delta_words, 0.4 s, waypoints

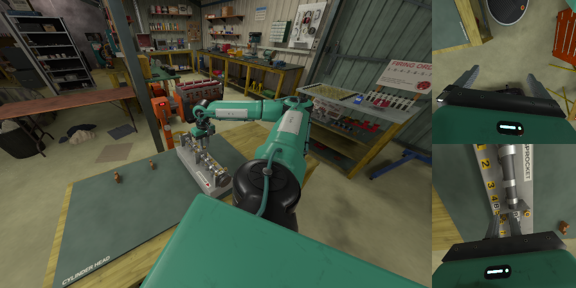R -61 484 592, 0 100 0, -82 0 -57, 22. L -418 89 -223, 1 100 0, 17 -1 -98, 110. Base. Head -66 38. Camera 663, 0 62 78, 100 0 0

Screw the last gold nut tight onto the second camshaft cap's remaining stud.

R right 0 ccw 13 close 22 L right 0 tipaway 0 B500500500 E500500
